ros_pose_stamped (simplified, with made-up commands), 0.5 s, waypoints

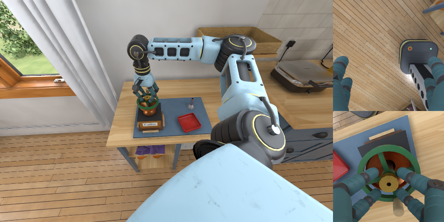R 461 -288 994, 0 0 -100, 87 49 0, 26, tips 19 -22 131, 19 20 131, -19 19 131, -19 -20 131. L 327 373 1045, 0 0 -100, 0 -100 0, 112, tips 19 66 131, 19 -66 131, -19 -66 131, -19 66 131. Base. Head -46 50. Camera 106 -55 1377, 45 -46 -76, -72 -70 0
right_pose: {position: {x: 0.4612, y: -0.2880, z: 0.9936}, orientation: {x: -0.503, y: -0.864, z: 0.000, w: 0.000}}
right_gripper: {position: 0.0257}
right_thumb: {thumb_x: 0.0185, thumb_y: -0.0219, thumb_z: 0.1311}
right_index: {index_x: 0.0186, index_y: 0.0200, index_z: 0.1308}
right_middle: {middle_x: -0.0186, middle_y: 0.0195, middle_z: 0.1310}
right_ring: {ring_x: -0.0186, ring_y: -0.0196, ring_z: 0.1308}
left_pose: {position: {x: 0.3273, y: 0.3731, z: 1.0453}, orientation: {x: 1.000, y: 0.000, z: -0.001, w: 0.000}}
left_gripper: {position: 0.1117}
left_thumb: {thumb_x: 0.0186, thumb_y: 0.0661, thumb_z: 0.1311}
left_index: {index_x: 0.0186, index_y: -0.0661, index_z: 0.1310}
left_middle: {middle_x: -0.0186, middle_y: -0.0661, middle_z: 0.1310}
left_ring: {ring_x: -0.0186, ring_y: 0.0661, ring_z: 0.1310}
base: {forward: 0.0000, left: 0.0000, turn_left: 0.000}
head: {pan: -0.800, tilt: 0.867}

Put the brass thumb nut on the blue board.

right_pose: {position: {x: 0.4620, y: -0.2779, z: 1.0236}, orientation: {x: -0.689, y: -0.725, z: 0.000, w: 0.001}}
right_gripper: {position: 0.0367}
right_thumb: {thumb_x: 0.0186, thumb_y: -0.0262, thumb_z: 0.1313}
right_index: {index_x: 0.0186, index_y: 0.0266, index_z: 0.1311}
right_middle: {middle_x: -0.0186, middle_y: 0.0268, middle_z: 0.1309}
right_ring: {ring_x: -0.0186, ring_y: -0.0263, ring_z: 0.1310}
left_pose: {position: {x: 0.3276, y: 0.3733, z: 1.0451}, orientation: {x: 1.000, y: 0.000, z: 0.000, w: 0.000}}
base: {forward: -0.0001, left: 0.0000, turn_left: 0.000}
